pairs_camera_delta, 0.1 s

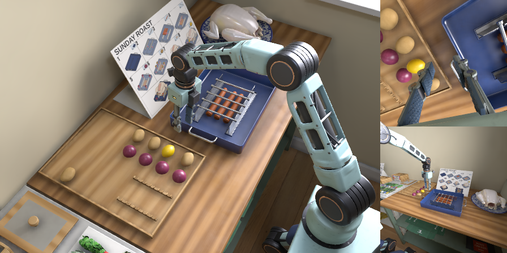R -23 -15 1356, -4 66 75, 68 -53 51, 43. Base. Camera 1148, 0 -63 -78

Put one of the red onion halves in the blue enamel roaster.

position x=-43 y=+26 z=-20 rotation rx=-1.0 ry=+2.7 rz=+4.8 grip=+6 | base forward=+0 left=+0 turn_left=+0.0
